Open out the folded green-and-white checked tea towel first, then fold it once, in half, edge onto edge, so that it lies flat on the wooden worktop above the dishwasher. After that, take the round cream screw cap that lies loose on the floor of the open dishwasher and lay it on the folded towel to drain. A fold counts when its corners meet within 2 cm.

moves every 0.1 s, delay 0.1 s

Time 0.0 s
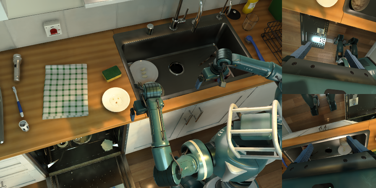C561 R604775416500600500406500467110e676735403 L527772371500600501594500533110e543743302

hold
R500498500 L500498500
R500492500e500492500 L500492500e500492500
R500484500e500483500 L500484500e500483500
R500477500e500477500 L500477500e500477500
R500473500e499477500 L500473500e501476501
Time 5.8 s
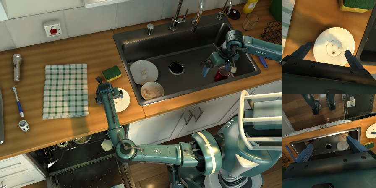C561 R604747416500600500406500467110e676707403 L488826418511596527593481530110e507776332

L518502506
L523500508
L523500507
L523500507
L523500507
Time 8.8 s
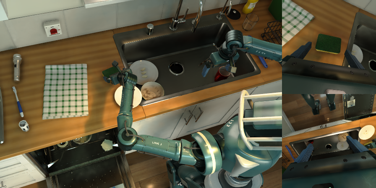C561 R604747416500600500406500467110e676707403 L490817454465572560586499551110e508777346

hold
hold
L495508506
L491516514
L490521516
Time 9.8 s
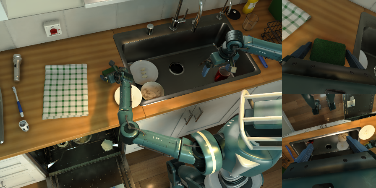C561 R604747416500600500406500467110e677706403 L484827462463570561585500552110e511781354

hold
hold
L500500500500500501497
hold
L500500500500500500497
L500500500500500500497
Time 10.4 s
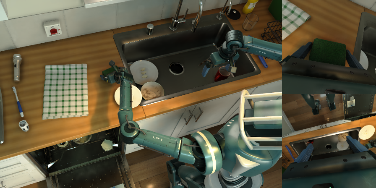C561 R604747416500600500406500467110e677706403 L484828463462569561585500552107e511782355

hold
L500500500500500500497
hold
L500500500500500500497
hold
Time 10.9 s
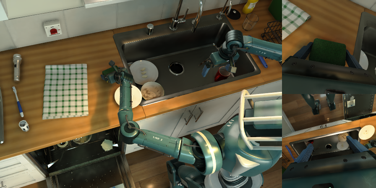C561 R604747416500600500406500467110e677706403 L484828463463570561585500552098e511782355

L500500500500500500497
hold
L500500500500500500497
hold
L500500500500500500497
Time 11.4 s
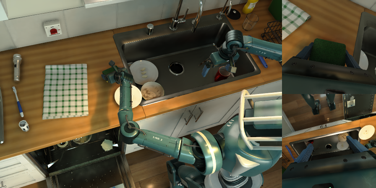C561 R604747416500600500406500467110e677706403 L484828463463570561585500552092e511782355

hold
L500500500500500500497
hold
L500500500500500500497
hold
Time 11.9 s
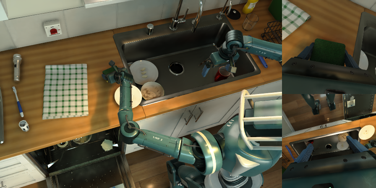C561 R604747416500600500406500467110e677706403 L484828463462569561585500552088e511782355

L500500500500500500497
hold
L500500500500500500497
hold
L500500500500500500497
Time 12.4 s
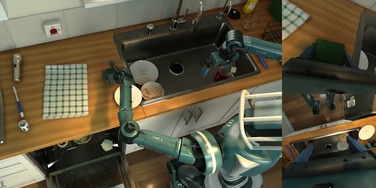C561 R604747416500600500406500467110e677706403 L484828463462569561585500552082e511782355

hold
L500501500500500500497
hold
L500501500500500500497
hold
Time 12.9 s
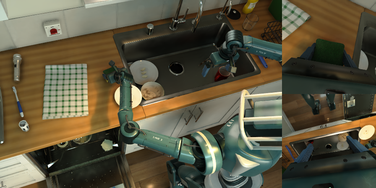C561 R604747416500600500406500467110e677706403 L484828463462569561585500552077e511782355

L500500500500500500497
hold
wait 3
L500493505
L500487513
L501487524
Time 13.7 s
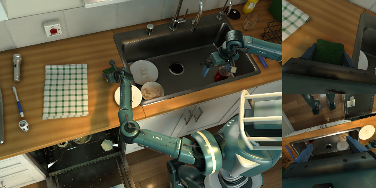C561 R604747416500600500406500467110e677706403 L484827463462569561585500552075e511782355

L501493531
L501498536
L501500536
L501503528
L501506519
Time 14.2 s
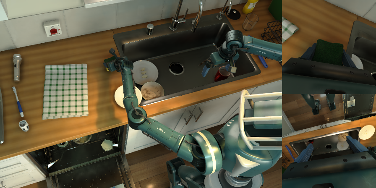C561 R604747416500600500406500467110e677706403 L484824481463570561585500552075e519782372

L500510512
L500510509
L500507505
hold
hold
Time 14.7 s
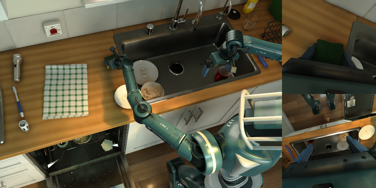C561 R604747416500600500406500467110e677706403 L484828486463570561585500552075e525784380

hold
R491506497495508506495 L500500500500500500531
R483512494491516511489 L500499500
R478516494488520514500 L500498500
R478515494488520514495 L501496497e495494496
R478514494488520514500e511502507 L503486487
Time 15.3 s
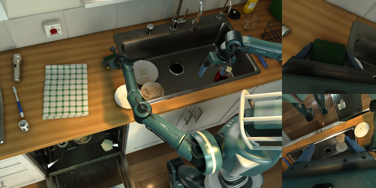C561 R600750415490599492402488481099e679707406 L484828486463570561585500552095e525784380

R478514494489520514494e511501505 L506477477
R478514494489520514500e511502505 L506473471
R478514494488520514495e511503505 L503476470500499500493
R478513496488520515500 L490480467500497500500
R478513496489520514495 L476486462500495500490
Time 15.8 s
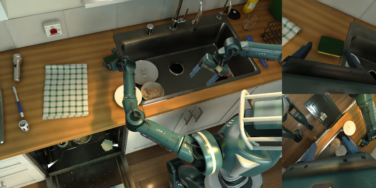C561 R588758411461590480409465522084e684708410 L487818476462569562585500552105e515778366

R478512496489520514500 L465491458501493500500
R478512496489520514494 L460494458501492501492
R479512497489520515500 L458496458501492501500
R479513497488520515495 L458496457501493501492
R479512498488520514500 L458496457501493501500e493496467
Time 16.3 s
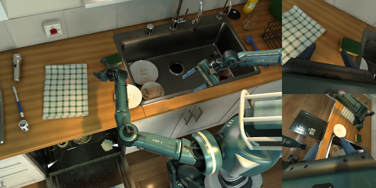C561 R577765409434572482434455560072e686709411 L472812456455568558579500561083e509777348

R479512498489520514495 L458496457501492501493e495494471
R479512498489520514500 L458495457501492501500
R480512498489520514494 L458495457501492501492
R480512500489520514500 L458497458501492501500
R481512500489520515495e472508500 L458498459501492501496
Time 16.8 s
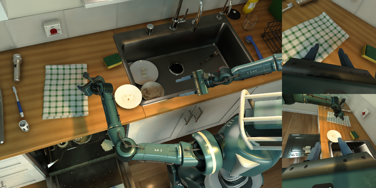C561 R566771407414551496472460587058e678709409 L451810432446566553570500571064e507775332

R481512500489520515500e469511502 L458500462501494501500
R482512500489520514494e465513501 L460503466501496500500
R482512499489520514500e463515499 L461506472500498500500
R482513499489520514495e461520499 L462509475
R482513499489520515500e462529506 L462511478
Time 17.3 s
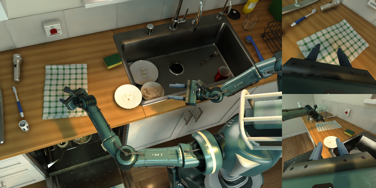C561 R555779406407528523518480596045e662715409 L428811411440565548562499578056e507775325

R485512500489519514500e466536513 L465511479
R491508500493512508500e480526511 L478507487
R497502501498505503500 L492502495
L500499500
hold
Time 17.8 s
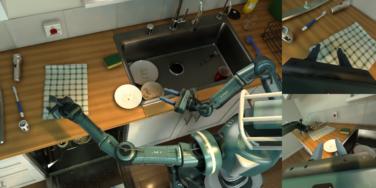C561 R549784406411518543544500590040e648727412 L415815402440565548562499578056e507777329

hold
R500500500 L500500500
L497506502500499501500
L492517507501499502500
L489524510502500502500
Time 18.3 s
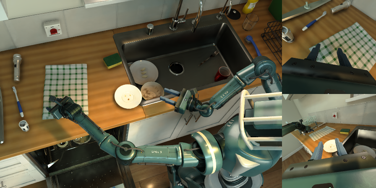C561 R549784406411517543544500590040e648727412 L414816403439564547561500579056e507777330

L491523508
L494518504501500501500
L497513502
L499510501
L500509500
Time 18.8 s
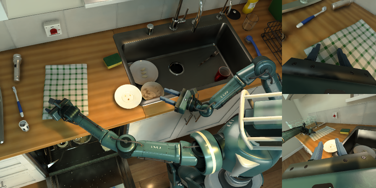C561 R549784406411517543544500590040e648727412 L411826406438562549562500579056e507782339

L500507500
hold
hold
hold
L502503502500500500492
L503502503500500500490
